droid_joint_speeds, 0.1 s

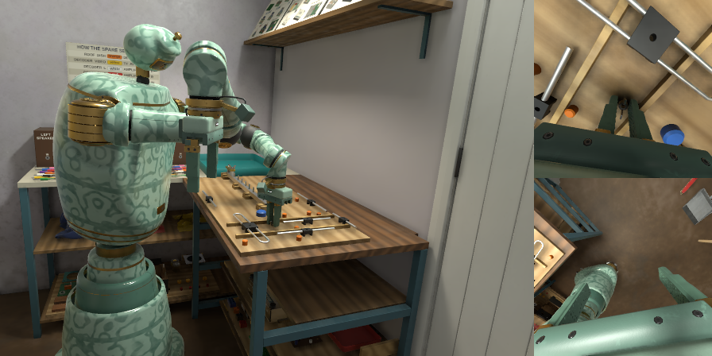R joints 97 -24 60 114 9 162 16, 412 -390 271, 0 0 -100, 0 -100 0, 110. L joints 87 21 -90 90 108 -102 -26, 512 67 30, 0 0 -100, -79 61 0, 18. Torso joints 250. Base. Camera 614 -1061 440, -11 97 -23, 99 13 6

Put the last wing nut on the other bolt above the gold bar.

[0.00, 0.00, 0.00, 0.00, 0.00, 0.00, 0.00, 0.00, 0.00, 0.00, 0.00, 0.00, 0.00, 0.00, 0.00, 1.00, 0.000, 0.000, 0.000, 0.00]
